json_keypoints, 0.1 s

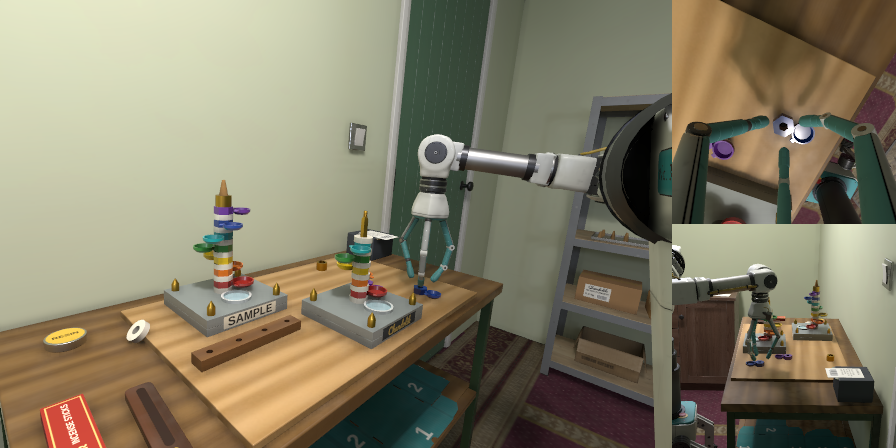R 413 -471 51, 0 0 -100, -97 23 0, 46, tips 0 -29 200, 25 15 200, -26 15 200. Base. Camera 152 290 310, 55 -81 -18, -82 -57 7
{"arm": {"points": [412.9, -470.5, 171.2, 445.5, -478.3, 51.3, 381.3, -463.1, 51.0], "thumb": [0.0, -29.2, 199.6], "index": [25.2, 14.7, 199.8], "middle": [-25.8, 15.0, 199.9]}, "base": [0.0, 0.0, 0.000]}

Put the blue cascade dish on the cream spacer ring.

{"arm": {"points": [414.1, -470.1, 161.2, 446.6, -477.9, 41.3, 382.6, -462.7, 41.1], "thumb": [0.0, -28.7, 199.6], "index": [25.1, 14.6, 199.9], "middle": [-25.7, 15.0, 199.9]}, "base": [0.1, -0.1, 0.000]}
